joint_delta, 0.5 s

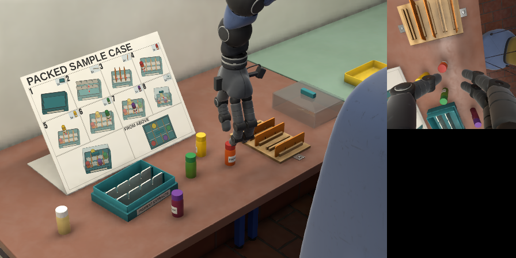R joints 121 16 -112 119 -65 20 16, 603 46 116, 1 0 -100, -100 7 -1, 44, tips 0 -34 176, 15 32 178, -15 33 178. Torso joints 551. Camera -566 768 916, 77 -40 -50, -47 -88 -2

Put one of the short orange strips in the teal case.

R513618459562484480539501t500500500i500500500m500500500 T499
